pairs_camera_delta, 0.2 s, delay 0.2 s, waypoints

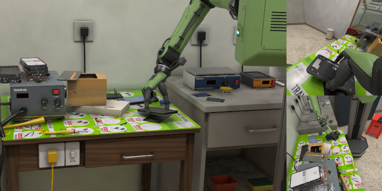R 52 49 1775, 15 99 -4, -83 11 -55, 49, tips 15 3 124, 15 89 125, 6 44 63, -11 42 56. Camera 527, 3 -97 -25

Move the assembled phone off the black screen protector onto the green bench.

position x=-8 y=+1 z=-9 rotation rx=-0.1 ry=+0.0 rz=+0.1 grip=-14 thumb thumb_x=+1 thumb_y=+20 thumb_z=-1 index index_x=+1 index_y=-18 index_z=+0 middle middle_x=+0 middle_y=+0 middle_z=+0 ring ring_x=+0 ring_y=+0 ring_z=+0
